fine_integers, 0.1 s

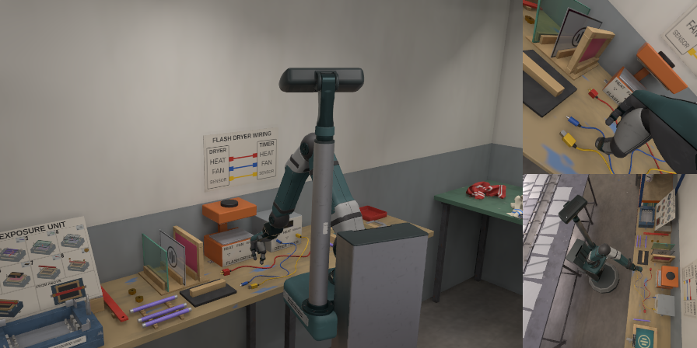R 527 139 113, 0 0 -100, 97 26 0, 15, tips 15 26 124, 16 68 125, 6 43 74. Base. Camera -1131 736 936, 91 -33 -26, -34 -94 1
52720,13915,11297,19103,24889,15,1505,1487,2552,12413,1560,6798,12506,637,4316,7419,0,0,0

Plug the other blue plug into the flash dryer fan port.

51493,15555,9041,20722,24516,948,1531,1508,2601,12414,1552,6814,12505,637,4320,7393,0,0,0
